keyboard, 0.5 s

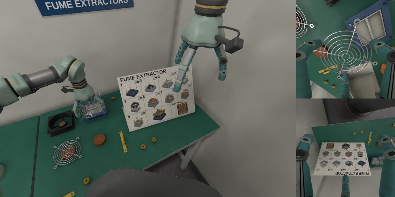R 126 217 326, 0 100 0, -99 0 17, 142, tips 0 -82 147, 71 41 147, -71 41 147. L -295 518 460, 0 100 0, -42 1 91, 114, tips 0 66 147, 56 -32 147, -56 -32 147. Base. Head 9 44. Camera 649, 0 70 72, 100 0 0

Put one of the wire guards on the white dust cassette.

L> a26 f21 w66 e1 x15
